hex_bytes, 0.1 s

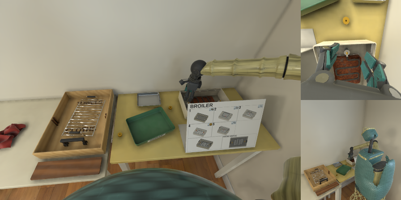R 256 624 631, -2 99 13, 23 -12 96, 74. Base. Head -4 47. Camera 765, 0 73 68, 100 0 0

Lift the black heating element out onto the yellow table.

72C8837EA7BB831A3D401800800800800800
